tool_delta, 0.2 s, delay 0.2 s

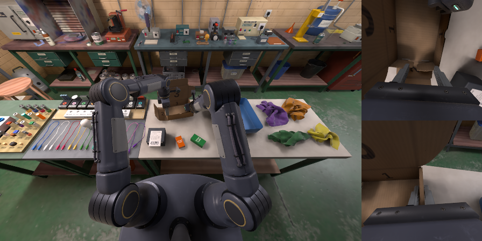R 69 669 619, -13 73 67, 97 -4 23, 13. L -97 623 543, 1 100 -4, 22 -4 -97, 65. Base. Head 0 54. Camera 689, 0 81 59, 100 0 0

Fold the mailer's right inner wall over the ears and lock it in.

R506503498498502501487 L499499516502499500501 B500500500 E499500
